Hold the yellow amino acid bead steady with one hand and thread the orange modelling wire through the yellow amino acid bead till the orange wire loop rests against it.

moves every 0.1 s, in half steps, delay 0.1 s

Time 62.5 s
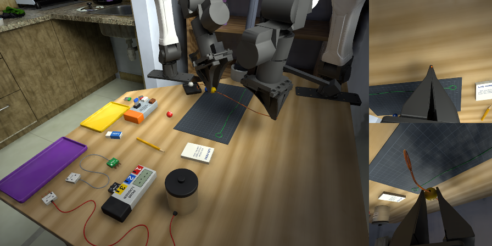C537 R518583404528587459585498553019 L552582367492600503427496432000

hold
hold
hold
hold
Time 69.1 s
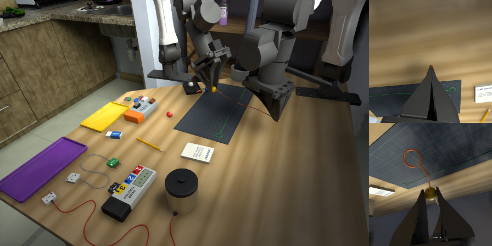C537 R518583404539582458575498567019 L553583365492600502427496432000

hold
hold
hold
hold
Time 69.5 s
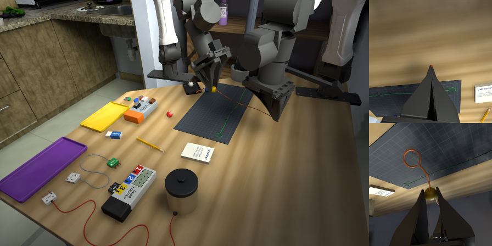C537 R518583404539582458575498567019 L553583365492600502427496432000

hold
R501498496496502497500 L502500498
R501498494496504497500 L505500497
R504496493493506495500 L507500495
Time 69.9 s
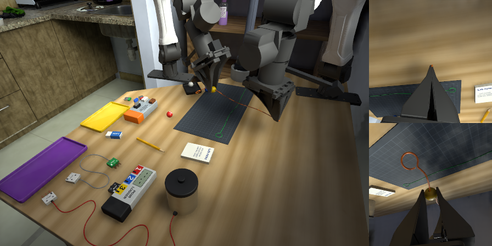C537 R518583404539582458575498566019 L554583365492600502427496432000

R503496495491508494500 L507500493
R503496495491508494500 L509500494
R503496495491508494500 L507500493
R501496494493508495500 L507500495
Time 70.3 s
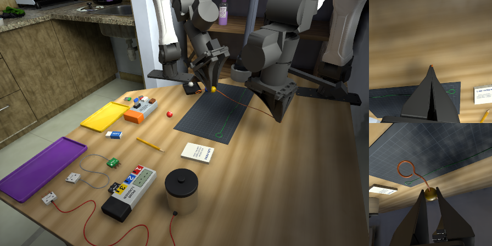C537 R518583403540579453578498563019 L555583364492600502427496432000

R501498496495506495500 L507500497
R501498496496504497500
hold
hold
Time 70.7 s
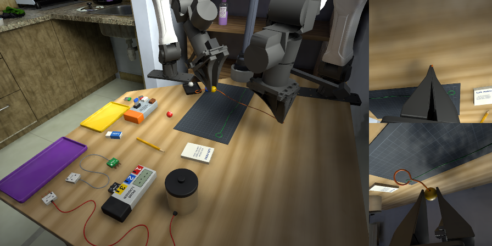C537 R518583403540577450580498560019 L556583363493600502427496432000

hold
hold
R500498498498494500500 L502500500
R500498498498486500500 L502500498
R502500500500478500500 L503500495
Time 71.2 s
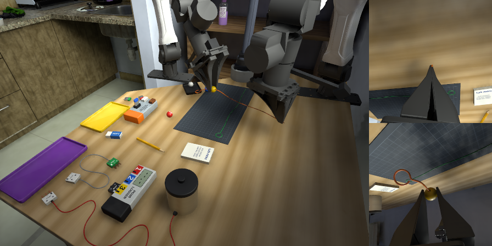C537 R518583403540577450579498561019 L556583363493600502427496432000

R502500500500472500500 L505500493
R502498500500468500500 L505500493
R502498500500468500500 L505500493
R502500502502468500500 L505500493
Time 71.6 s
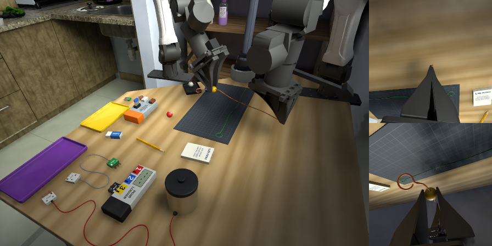C537 R518582403548577457568498573019 L557583362493600502427496432000

R502500502500468500500 L505500495
R502498500500472500500 L503500495
R504498499500478500500 L503500496
R504498499500486500500 L502500498
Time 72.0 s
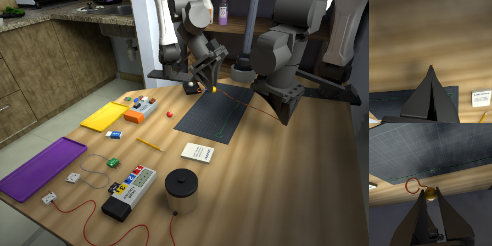C537 R518583403555577468552498585019 L558583361493600502427496432000

hold
hold
L500500500
hold
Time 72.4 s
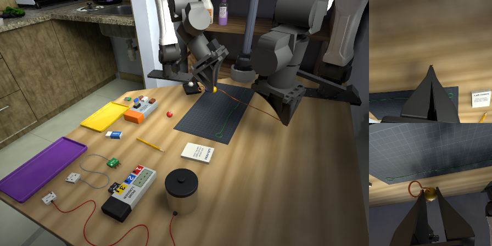C537 R519583403556578471547498588019 L558583360493600502427496432000

hold
hold
hold
hold
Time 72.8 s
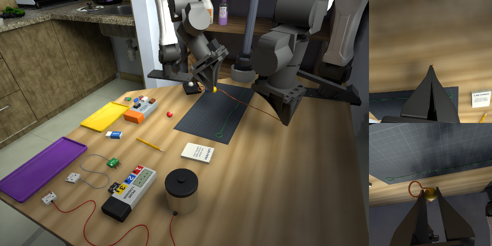C537 R519583403556578471547498588019 L558583360493600502427496432000

hold
hold
hold
hold
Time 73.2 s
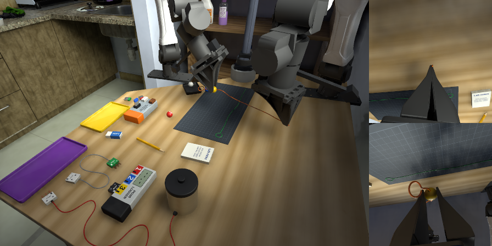C537 R519583403556578471547498588019 L558583360493600502427496432000

hold
hold
hold
hold
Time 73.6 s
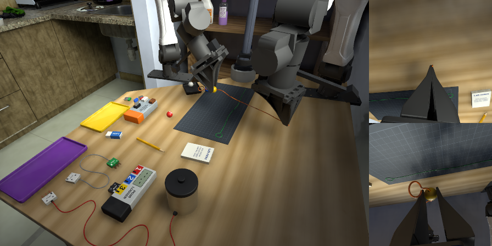C537 R519583403556578471548498588019 L558583360493600502427496432000

hold
hold
hold
hold
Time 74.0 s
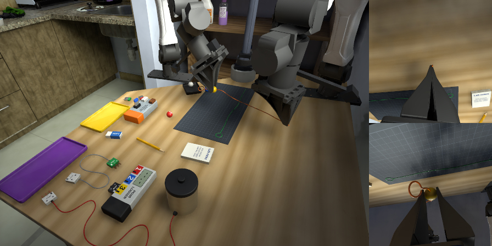C537 R519582403556578471548498588019 L558583360493600502427496432000

hold
hold
hold
hold
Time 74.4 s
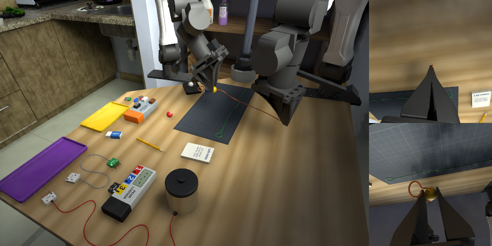C537 R519582403556578471548498588019 L558583360493600502427496432000

hold
hold
hold
hold
